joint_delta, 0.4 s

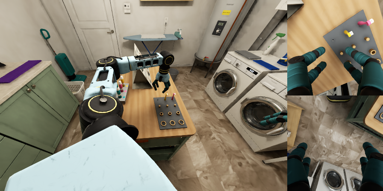R joints 108 12 -96 57 -74 97 135, 566 -71 287, 0 0 -100, 0 100 0, 112, tips 19 -66 131, 19 66 131, -19 66 131, -19 -66 131. L joints 71 76 -70 92 86 -92 135, 461 445 145, -1 0 -100, 50 -86 -1, 40, tips 19 28 131, 19 -28 131, -19 -28 131, -19 28 131. Torso joints 753. Base. Head 59 45. Camera 96 71 595, 36 60 -71, 86 -52 0

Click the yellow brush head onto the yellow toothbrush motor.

R501500501501501501501500 L471391419394466615571501i500500500m500500500r500500500 T499 B500500500
